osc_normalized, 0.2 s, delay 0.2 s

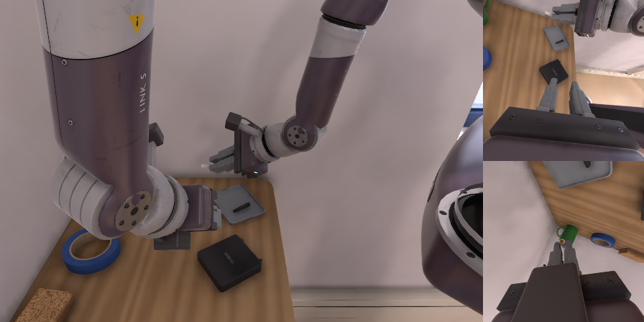R 545 85 159, 78 23 -59, -59 59 -55, 9. L 385 259 217, 23 -65 -72, -80 -55 24, 26. Camera 101 486 553, 57 -61 -54, -72 -69 3

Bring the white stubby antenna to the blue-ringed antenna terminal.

[-0.050, 0.104, 0.000, 0.053, -0.165, 0.122, 1.00, 0.000, 0.000, 0.000, 0.000, 0.000, 0.000, 0.44]
